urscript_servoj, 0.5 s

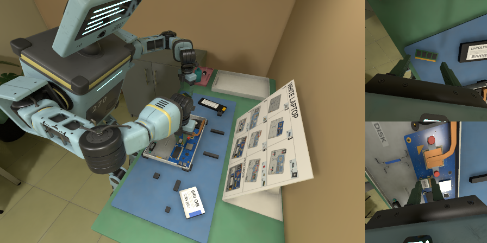R joints 123 16 -100 93 -86 81 -14, 495 -28 34, 0 0 -100, 100 1 0, 25. L joints 101 72 -71 127 87 -94 111, 400 327 51, 0 0 -100, 83 -55 0, 76. Torso joints 386. Base. Camera 666 -494 646, -24 67 -71, 94 34 1
servoj([2.1508, 0.2836, -1.7489, 1.6293, -1.4973, 1.4101, -0.2496]) # right
rq_move(198) # right
servoj([1.7587, 1.2515, -1.2462, 2.2158, 1.5128, -1.6479, 1.9313]) # left
rq_move(78) # left
set_torso([0.386])
set_base([0.000, 0.000, 0.0000])

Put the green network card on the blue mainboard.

servoj([2.1510, 0.2838, -1.7488, 1.6304, -1.4975, 1.4102, -0.2488]) # right
rq_move(163) # right
set_base([0.000, 0.000, 0.0001])
